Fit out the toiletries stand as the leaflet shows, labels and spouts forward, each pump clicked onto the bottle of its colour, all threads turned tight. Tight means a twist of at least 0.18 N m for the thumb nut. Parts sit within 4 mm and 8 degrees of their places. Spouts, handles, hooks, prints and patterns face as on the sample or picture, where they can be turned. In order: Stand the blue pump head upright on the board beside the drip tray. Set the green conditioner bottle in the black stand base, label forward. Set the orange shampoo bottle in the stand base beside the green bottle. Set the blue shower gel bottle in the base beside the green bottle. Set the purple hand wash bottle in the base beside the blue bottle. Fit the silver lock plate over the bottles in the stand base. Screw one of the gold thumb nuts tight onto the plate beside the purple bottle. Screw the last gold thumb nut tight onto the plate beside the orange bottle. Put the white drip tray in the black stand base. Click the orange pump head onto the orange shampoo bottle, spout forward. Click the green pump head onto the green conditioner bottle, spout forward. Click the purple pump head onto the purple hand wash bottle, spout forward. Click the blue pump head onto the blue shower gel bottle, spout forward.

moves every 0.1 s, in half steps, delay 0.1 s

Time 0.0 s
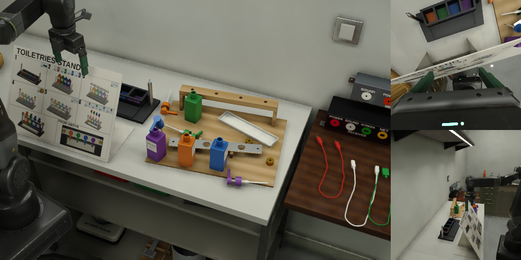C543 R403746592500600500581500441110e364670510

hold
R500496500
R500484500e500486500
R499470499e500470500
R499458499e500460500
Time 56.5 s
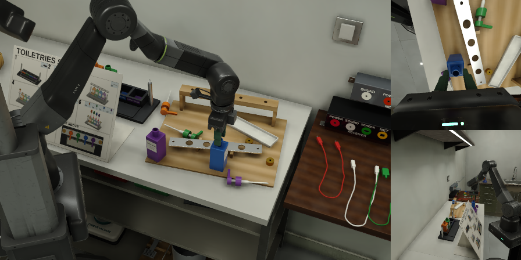C543 R522782544500600500535500594034e451665535

R498508501
R498502501500500500497
hold
R497498499500500500497
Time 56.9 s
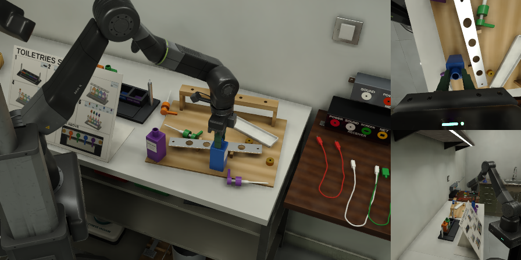C543 R522784545500600500535500594028e452666535

hold
R497498499500500500497
hold
R498498501500500500497
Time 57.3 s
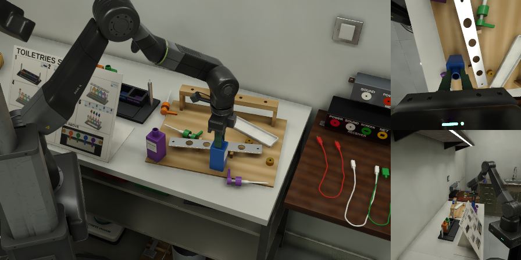C543 R522784544500600500535500594022e452665535

hold
hold
R497490499
R497478499
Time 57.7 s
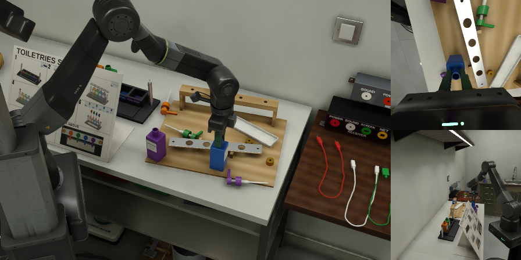C543 R522784545500600500535501594021e451665535

R492458506
R484440516
R465436534501514497500
R447444553502532499500
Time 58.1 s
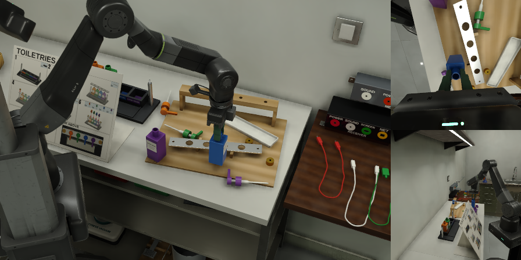C543 R520774547500600500536500593021e444659535

R429456570500544500500
R418464585500548500500
R411466593500548500500
R410466591500548500500
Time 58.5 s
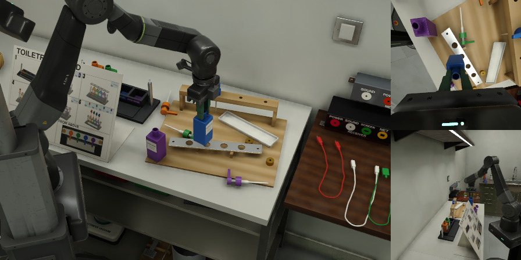C543 R504765563501600500564500577021e430652539

R411466590501550502500
R411466590501550502500
R410466591501550502500
R410466591500548500500
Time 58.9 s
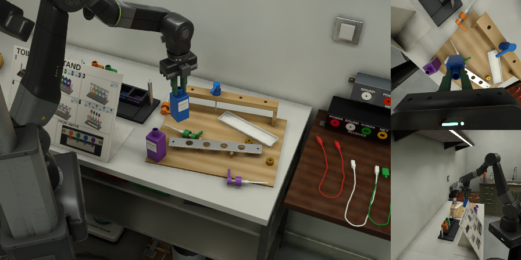C543 R485758583500600500588500548021e417648543

R411466590500548500500
R411466590503550501500
R411466590503550501500
R411468590501550502500
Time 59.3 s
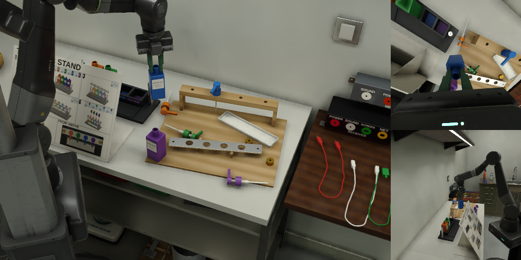C543 R466751603501600500599499513021e407646546

R415474588501556502500
R420484581501562502500
R426502572501554502500
R433524565502540499500
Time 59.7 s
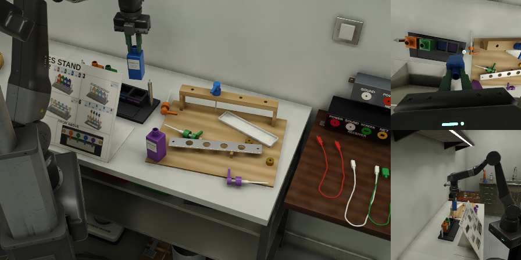C543 R448746621500600500596500472021e401648553

R447556553502524499500
R459586543
R474590525
R487578509
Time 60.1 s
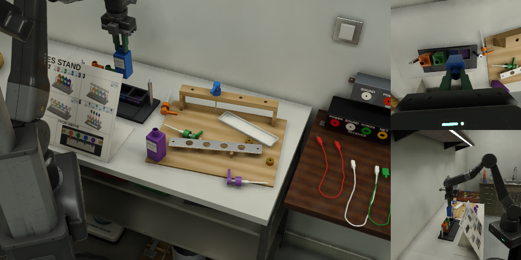C543 R437761633501600500591499458021e399654564

R497554499
R499534496
R498518497
R499508498
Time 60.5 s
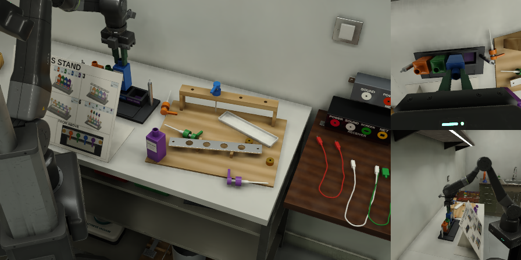C543 R436772633501600500591499458021e400657569

hold
hold
hold
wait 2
R498496494
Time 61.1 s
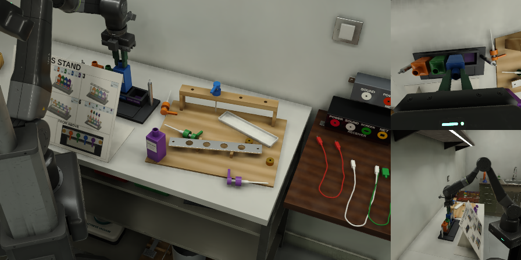C543 R436772633501600500591500458021e401657569

hold
hold
hold
R498500497
R499502496499500503500
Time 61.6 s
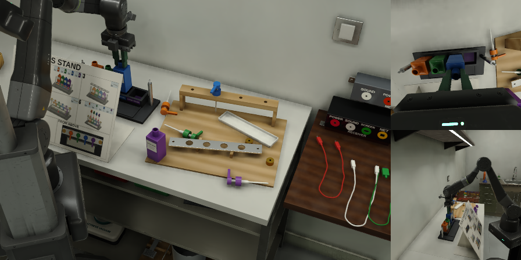C543 R436772633501600500591500458021e400657569

R499506496
R501508497
R498508497
R498508497
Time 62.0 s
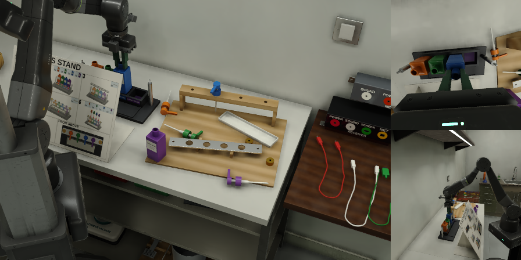C543 R437774633499600500591501458021e401657570

R498508497
R499508498
R499508498
R498508497
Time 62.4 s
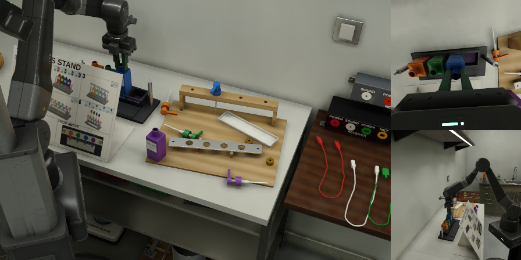C543 R437776633499600500591501458021e402658571

R499508496
R498508497
R498508497
R498508497
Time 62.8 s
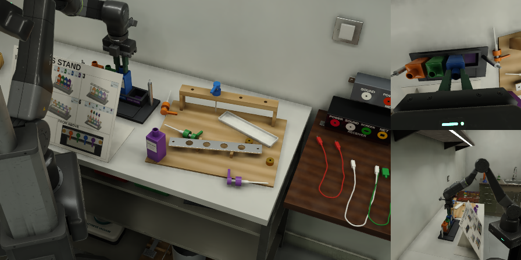C543 R437779633499600500591501458021e402659572

R499508498
R499508498
R499508498
R498508497
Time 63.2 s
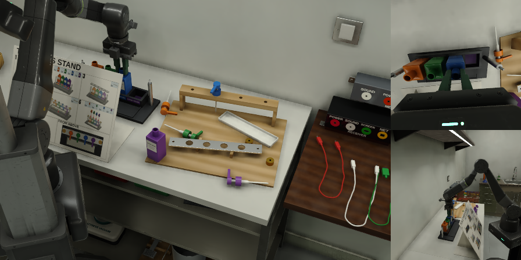C543 R437781633499600500591501458021e402660573

R498508497
hold
R498498497
hold
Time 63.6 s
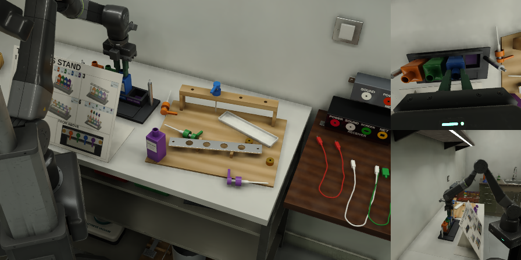C543 R436782633500600500591500458021e402661574

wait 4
R499498498500500500523
hold
hold
hold
